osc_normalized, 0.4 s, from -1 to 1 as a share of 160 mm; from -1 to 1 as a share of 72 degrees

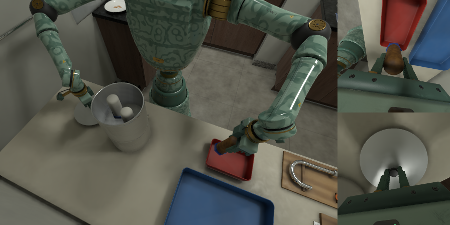R 471 -245 43, 0 0 -100, -44 -90 0, 23. L 464 440 181, 0 -27 -96, 100 0 0, 45. Base. Camera 767 314 773, -49 -20 -85, -38 92 0

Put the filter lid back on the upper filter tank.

[0.007, 0.019, 0.433, 0.000, 0.000, 0.000, 1.00, 0.000, 0.000, 0.000, 0.000, 0.000, 0.000, 0.37, 0.000, 0.000, 0.000]
